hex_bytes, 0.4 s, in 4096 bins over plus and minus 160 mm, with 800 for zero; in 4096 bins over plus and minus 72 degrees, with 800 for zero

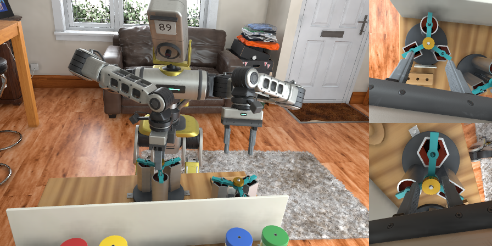R -46 538 780, 1 100 0, 10 0 100, 42. L 186 457 741, -1 94 -34, -100 -1 1, 60. Base. Camera 675, 3 45 89, 100 -6 0

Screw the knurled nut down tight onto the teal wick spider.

8027FB8007FF8006CB9E8800800800800800800758800800800
